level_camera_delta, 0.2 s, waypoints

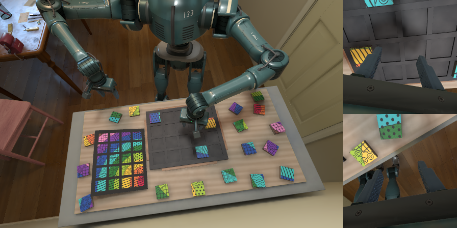R -330 684 414, -1 100 1, -98 -1 18, 63. L 66 713 260, 1 100 -1, -98 1 21, 63. Base. Camera 820, -4 91 41, 100 4 0

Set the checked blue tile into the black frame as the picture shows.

R500500500 L528504492500516500500 B500500500
